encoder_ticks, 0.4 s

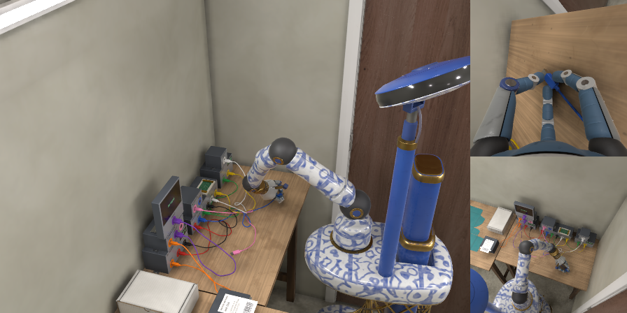R joints -7 46 -30 112 142 -45 133, 379 -292 857, -36 -65 -67, 32 59 -74, 17, tips 0 -17 147, 15 6 147, -15 6 146. Torso joints 507. Base. Camera 140 1453 2189, 20 -82 -54, -98 -21 -4
1973,2569,1705,3317,3665,1539,3560,17,0,-17,147,15,6,147,-15,6,146,507,0,0,2048

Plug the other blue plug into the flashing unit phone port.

1973,2575,1706,3318,3664,1545,3564,8,0,-8,147,13,8,147,-14,8,146,507,0,0,2048
